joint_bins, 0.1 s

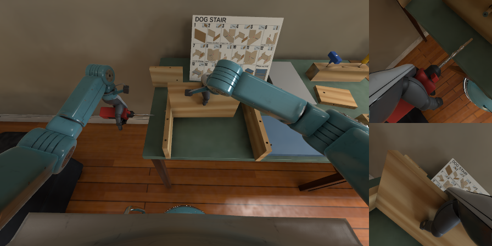R joints 63 24 -66 103 24 -87 65, 541 -69 939, 6 2 -100, 100 1 6, 11, tips 16 23 124, 21 49 125, 4 49 125. L joints 49 20 -26 62 35 -107 14, 477 276 827, -74 -3 -67, -67 -2 74, 0, tips 20 -23 125, 20 -40 107, 6 -31 88. Torso joints 323. Base. Camera 134 1 1367, 56 1 -83, 2 -100 0

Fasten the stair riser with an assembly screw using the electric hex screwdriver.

128 128 128 128 128 128 128 0 127 128 128 128 128 128 128 128 128 122 134 131 132 130 129 125 0 128 128 128 128 128 128 128 128 128 128 128 128 128
